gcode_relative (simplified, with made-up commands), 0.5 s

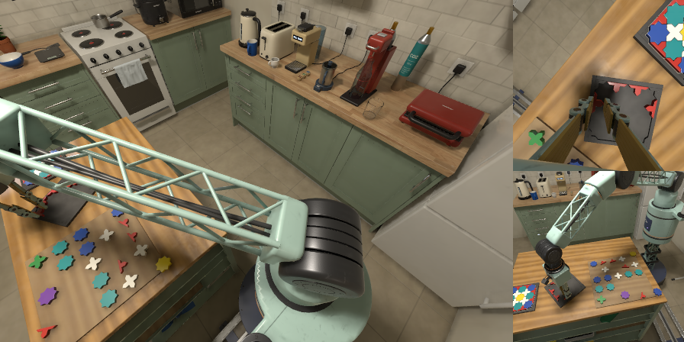R 907 579 59, 0 0 -100, 56 -83 0, 27. Base. Camera 34 161 821, 43 -40 -81, -68 -73 0

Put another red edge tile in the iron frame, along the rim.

G91 G1 X-0.3 Y0.2 Z-5.0 A0.0 B0.0 C0.0 S17.0
